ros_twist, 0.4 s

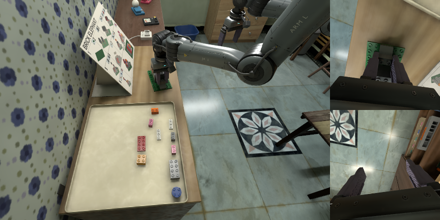R 463 7 127, 0 0 -100, 0 100 0, 94. L 418 426 45, 0 0 -100, 18 98 0, 30. Base. Camera -139 708 609, 54 -29 -79, -45 -89 3

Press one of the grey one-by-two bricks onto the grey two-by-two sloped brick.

right_twist: {linear: {x: 0.000, y: 0.000, z: 0.000}, angular: {x: 0.00, y: 0.00, z: 0.00}}
right_gripper: {position: 0.094}
left_twist: {linear: {x: 0.000, y: 0.000, z: 0.000}, angular: {x: 0.00, y: 0.00, z: 0.00}}
left_gripper: {position: 0.045}
cmd_vel: {linear: {x: 0.000, y: 0.000}, angular: {z: 0.000}}
